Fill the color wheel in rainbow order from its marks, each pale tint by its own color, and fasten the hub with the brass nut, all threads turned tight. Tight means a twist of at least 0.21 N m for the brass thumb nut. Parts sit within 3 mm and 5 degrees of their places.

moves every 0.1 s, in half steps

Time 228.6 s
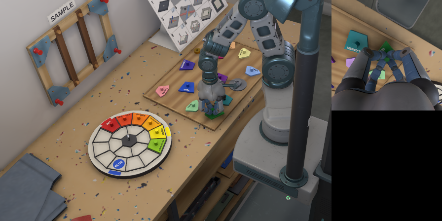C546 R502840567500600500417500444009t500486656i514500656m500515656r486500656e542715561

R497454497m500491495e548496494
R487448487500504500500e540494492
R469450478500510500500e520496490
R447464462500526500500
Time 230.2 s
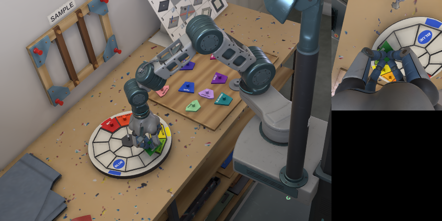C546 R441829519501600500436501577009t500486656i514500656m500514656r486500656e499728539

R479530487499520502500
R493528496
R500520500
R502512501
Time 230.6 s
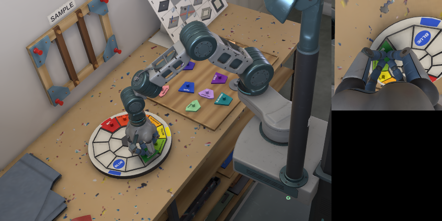C546 R438835517501600500443500582009t500486656i514500656m500514656r486500656e495731537

R500506500
hold
hold
hold
R500504500500502500500
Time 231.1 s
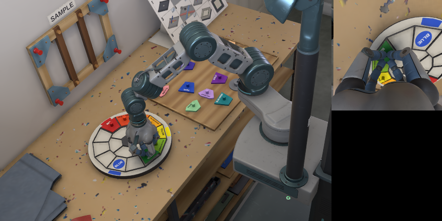C546 R438836517500600500443500582009t500486656i514500656m500514656r486500656e495731537

R498508499500504500500
R498512499
R500512500
R500512500
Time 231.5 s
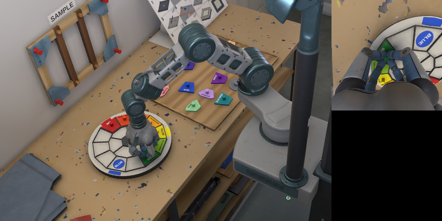C546 R438838517500600500444500583009t500486656i514500656m500514656r486500656e494732536

R500510500
hold
hold
R500502500t500503499i496500498m500495498r504500498
R500498500t500501500i499500500m500500501r499500500
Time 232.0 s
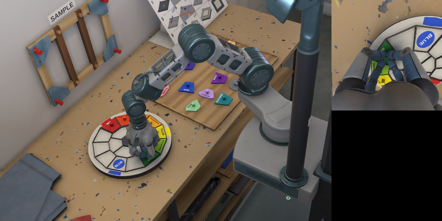C546 R438839517500600500444500583009t500486656i514500656m500515656r485500656e494733536

R500490500t500498500i502500500m500502500r498500500
R500480500t500496500i504500500m500504500r496500500
R502466501t500488500i511500500m500511500r489500500
R503456503t500484500i515500500m500515500r487500500
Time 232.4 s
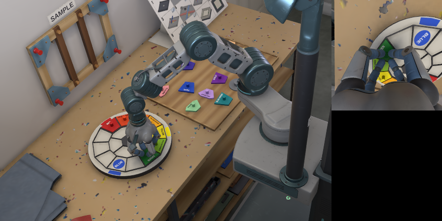C546 R438833517500600500444500583025t500478657i521500656m500522657r478500656e495731537

R513462513500504500500t500489501i511500501m500511501r490500501
R528474524500508500500r494500501
R550486541500518500500
R565494559500530500500
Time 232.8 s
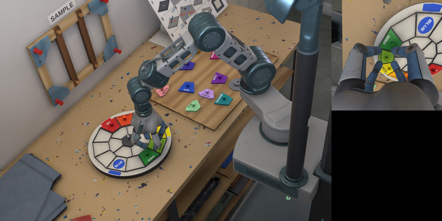C546 R445829524500600500452500588041t500470657i530500657m500530657r470500657e503726541

R583500575500542500500i501500500
R597500584501550498500
R603498590501554498500
R603500590500556500500e595476545
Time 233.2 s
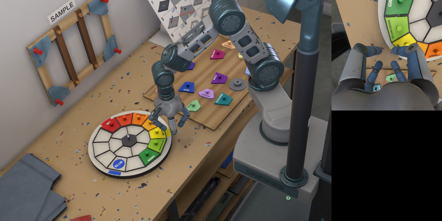C546 R466829542499600500487500599041t500470657i530500657m500530657r470500657e519719550

R603500590500556500500e594482541
R605500591501556498500e591484536
R603500590501554498500
R601500589501554498500
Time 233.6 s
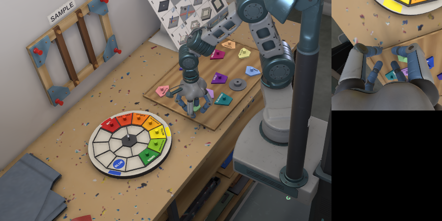C546 R485829558499600500523500597041t500470657i530500657m500530657r470500657e539716558

R603498590501556498500
R600500587501554498500
R589506577501552498500
R575512566500548500500
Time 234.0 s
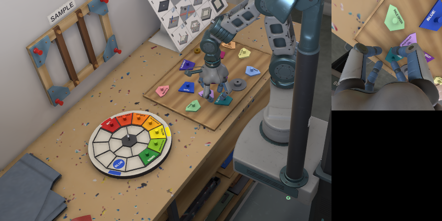C546 R508829578500600500563500578041t500470657i530500657m500530657r470500657e555714561

R556520549500536500500
R538526533501524498500
R517528518501512498500e496510511
R506524506
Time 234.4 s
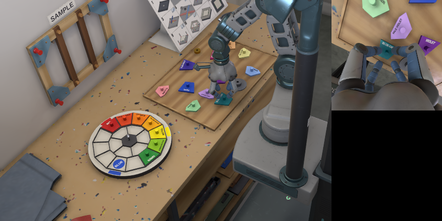C546 R515835585500600500574500567041t500470657i530500657m500530657r470500657e557715564

R503514499
R498508499500500500500
hold
hold
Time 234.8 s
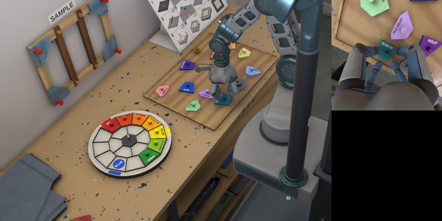C546 R515836584500600500574500567041t500470657i530500657m500530657r470500657e556716564

hold
hold
R500516500t500512500i489500500m500488500r511500500
R503530499
R503528499t500513500i488500500m500488500r512500500
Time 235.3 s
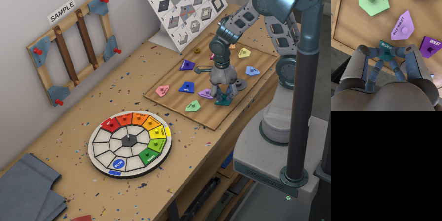C546 R515839584500600500574500567025t500479658i523500657m500523658r477500658e554717565

R500516500t500506500i495500500m500494500r505500500
Rt500505500i495500500m500495500r505500500
Rt500501500i499500500m500499500r501500500
Rt500504498i494500497m500494497r506500497
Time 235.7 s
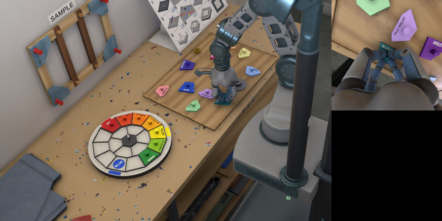C546 R515841584500600500574500567012t500485658i517500657m500517658r483500658e552717566

Rt500507496i491500495m500490494r509500495
Rt500508495i489500494m500488493r511500494
Rt500507496i490500495m500489494
R500492500t500506497
R500484500r508500496
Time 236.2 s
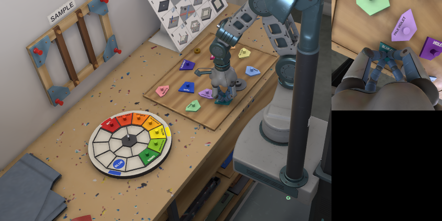C546 R515841584500600500574500567009t500487656i515500656m500515656r486500656e552717566

R500468500
R497456497
R485448487500496500500
R468450475500488500500
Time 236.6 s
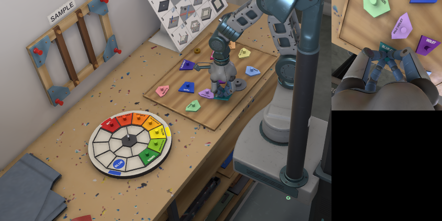C546 R514834584500600500574500567009t500487656i515500656m500515656r486500656e558714563

R446462458500472500500
R429478441501454498500
R408490426501436498500
R395498414500424500500
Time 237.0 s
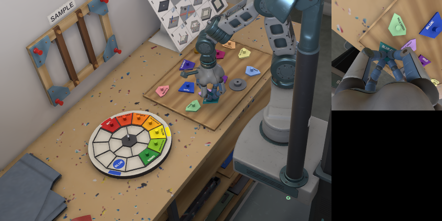C546 R502827574500600500555499584009t500487656i515500656m500515656r486500656e552714560

R389500407500418500500
R387500407498416499500
R387500407498416499500
R387502409499416502500e407526470
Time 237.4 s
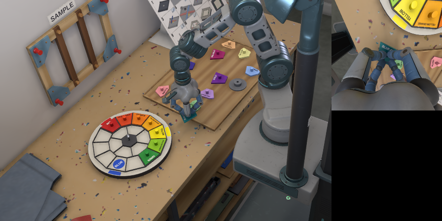C546 R478827554501600500498500600009t500487656i515500656m500515656r486500656e531717556

R388500409499416502500e409532464
R389500407499416502500
R387500407499416502500
R388502409499418502500
